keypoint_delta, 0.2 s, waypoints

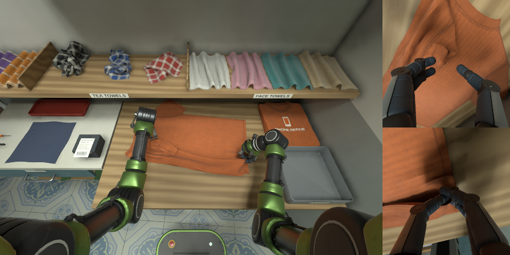R 287 852 403, 0 100 0, 95 0 -32, 0, tips 0 0 144, 12 -4 143, -12 6 148. L -215 797 530, 0 100 0, -39 0 92, 40, tips 0 29 145, 12 -28 146, -12 -28 146. Base. Head 0 54. Camera 901, 0 82 58, 100 0 0

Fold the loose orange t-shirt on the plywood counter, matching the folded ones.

R503516513500500500501500501t500529478i500481486m500468480 L501500499499500497496501506t500500500i500500500m500500500 B500501500 E504500
